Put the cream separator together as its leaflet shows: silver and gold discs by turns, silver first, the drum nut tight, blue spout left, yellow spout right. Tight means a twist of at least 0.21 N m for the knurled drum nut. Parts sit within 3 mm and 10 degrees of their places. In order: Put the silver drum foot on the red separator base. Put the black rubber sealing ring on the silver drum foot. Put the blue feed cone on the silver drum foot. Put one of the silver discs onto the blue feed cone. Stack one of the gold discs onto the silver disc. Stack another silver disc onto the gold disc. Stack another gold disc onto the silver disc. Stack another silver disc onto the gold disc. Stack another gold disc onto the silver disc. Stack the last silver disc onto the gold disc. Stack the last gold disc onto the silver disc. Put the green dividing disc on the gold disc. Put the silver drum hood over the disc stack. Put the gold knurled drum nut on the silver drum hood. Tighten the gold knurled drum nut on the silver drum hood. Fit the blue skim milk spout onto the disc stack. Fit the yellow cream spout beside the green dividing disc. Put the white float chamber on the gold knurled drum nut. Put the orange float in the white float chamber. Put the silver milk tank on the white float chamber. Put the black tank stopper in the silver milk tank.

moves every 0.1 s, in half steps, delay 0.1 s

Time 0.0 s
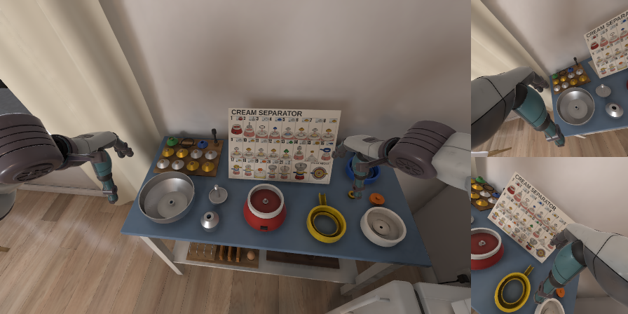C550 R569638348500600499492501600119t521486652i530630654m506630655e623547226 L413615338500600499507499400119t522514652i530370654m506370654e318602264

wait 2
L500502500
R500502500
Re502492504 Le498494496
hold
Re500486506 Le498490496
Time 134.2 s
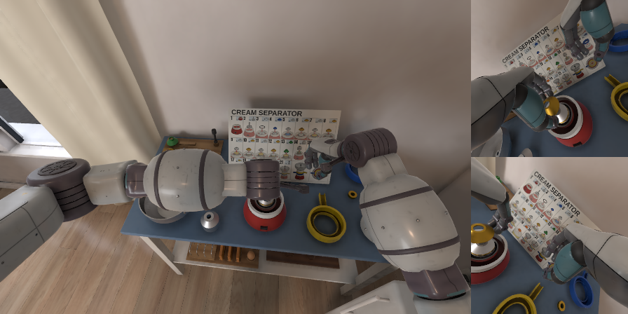C550 R553656365500600500476500597027t521535653i534582654m509581654e583633234 L512660351500600501490501401050t522478653i534407654m509407654e393605321

hold
L500502500500500503500
L502504501499500504500
L502512501
L500522500
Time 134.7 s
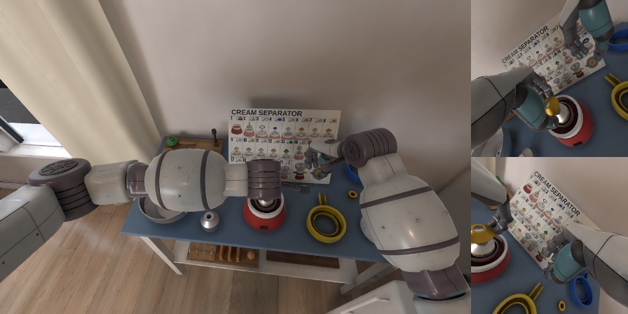C550 R553656365500600500476500597027t521535653i534582654m509581654e583633234 L512660351499600501490501401050t522478653i534407654m509407654e394605321

L499532502
L499536502e501510496
L500538500e501514493
L500536500e500532484
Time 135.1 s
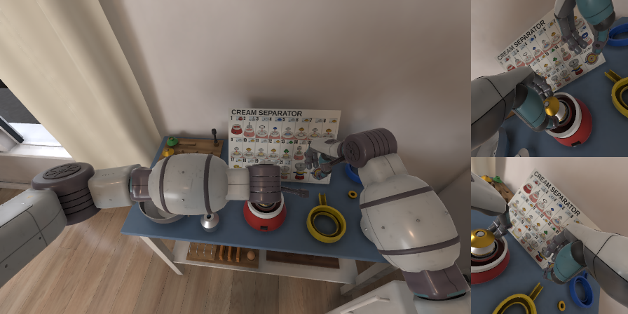C550 R553656365500600500476500597027t521535653i534582654m509581654e583633234 L512667351498600501490500400050t522478653i534407654m509407654e394608320

L500534500e500542479
L498528499e499536480
L500512500e499518489
hold
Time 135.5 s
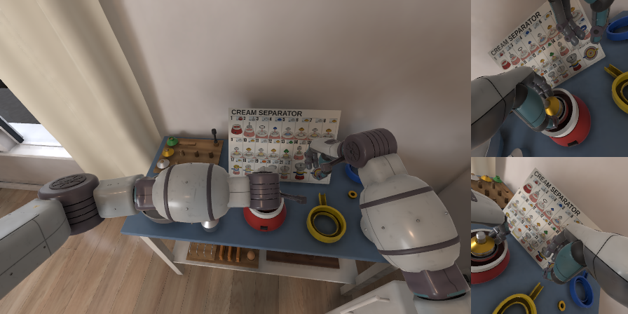C550 R553656365500600500476500597027t521535653i534582654m509581654e583633234 L512674351499600500490500400050t522478653i534407654m509407654e394615316

hold
Lt501497500
Lt500499500i500501500m500501500
Lt500501500i500499500m500499500
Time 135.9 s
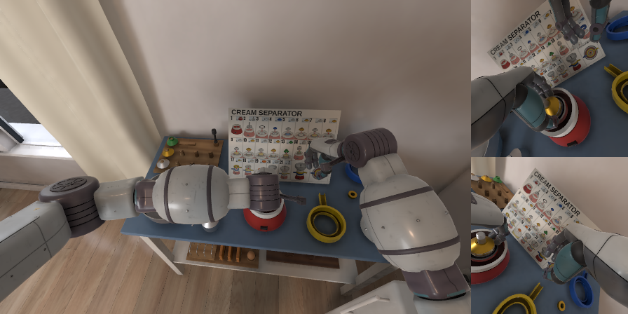C550 R553656365500600500476500597027t521535653i534582654m509581654e583633234 L512674351499600501490501400050t522478653i534407654m509407654e394615316

hold
Lt500501500i500499500m500499500
Lt500501500i500499500m500498500
Lt500503500i500497500m500497500
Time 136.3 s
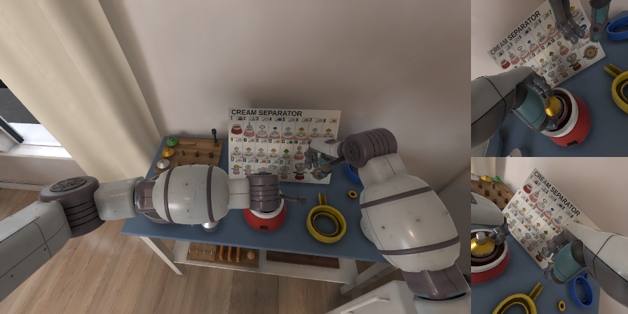C550 R553656365500600500476500597027t521535653i534582654m509581654e583633234 L512674351499600501490501401053t522479653i534406654m509406654e394615316

Lm500497500
hold
hold
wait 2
L500496500
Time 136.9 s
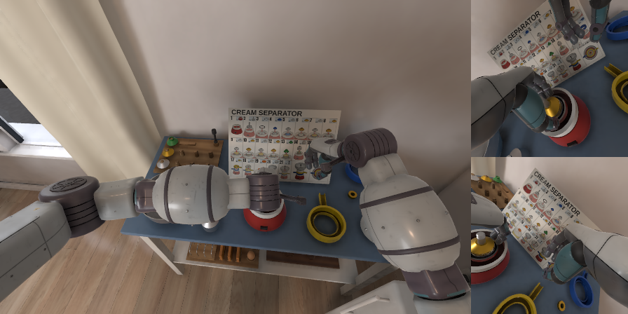C550 R553656365500600500476500597027t521535653i534582654m509581654e583633234 L512674351499600501490501401058t521481653i534403654m509403654e394615316

L500484500
L499470502
L488458508500496500500
L471456518500492500500
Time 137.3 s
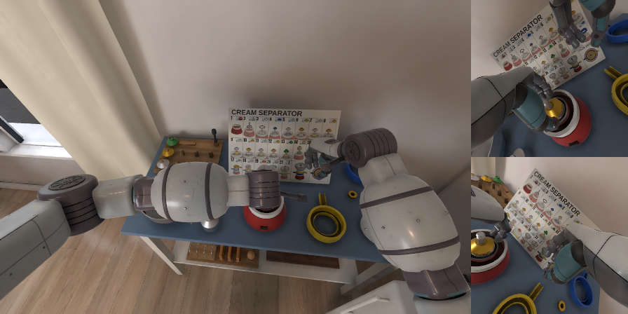C550 R553656365500600500476500597027t521535653i534582654m509581654e583633234 L511668351499600501491501400058t521481653i534403654m509403654e393613317

L446476532500486500500e461486508
L421500545499480502500e446494504
L409510553500478500500e438502499
L407512552500476500500e437504496
